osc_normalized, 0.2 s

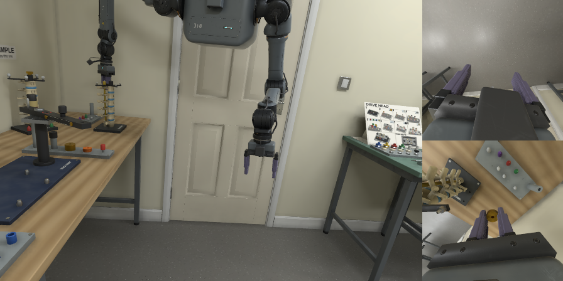R -37 -647 1028, 0 -1 -100, -33 -94 1, 25. L 273 301 841, 0 11 -99, -5 -99 -11, 94. Base. Camera 1177 339 1213, -92 -25 -29, -29 95 11

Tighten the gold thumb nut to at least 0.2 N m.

[0.035, 0.180, 0.227, 0.002, 0.009, -0.062, 1.00, 0.000, 0.000, 0.000, 0.000, 0.000, 0.000, -1.00, 0.000, 0.000, 0.000]
